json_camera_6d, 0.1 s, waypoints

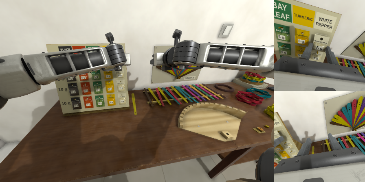R 110 -150 471, -15 -20 97, 99 -9 14, 58. L -100 -154 495, -15 -20 97, 99 -9 14, 45. Base. Camera 421, 0 -85 -53
{"right": {"position": [0.110, -0.150, 0.471], "rotation": [-0.055, -0.976, -0.210, 0.987, -0.085, 0.137], "gripper": 0.058}, "left": {"position": [-0.100, -0.154, 0.495], "rotation": [-0.059, -0.976, -0.211, 0.987, -0.089, 0.136], "gripper": 0.045}, "base": [0.000, 0.000, 0.000]}

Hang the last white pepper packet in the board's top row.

{"right": {"position": [0.109, -0.151, 0.471], "rotation": [-0.058, -0.976, -0.210, 0.987, -0.088, 0.135], "gripper": 0.058}, "left": {"position": [-0.100, -0.155, 0.506], "rotation": [-0.045, -0.979, -0.200, 0.987, -0.074, 0.140], "gripper": 0.042}, "base": [0.000, 0.000, 0.000]}
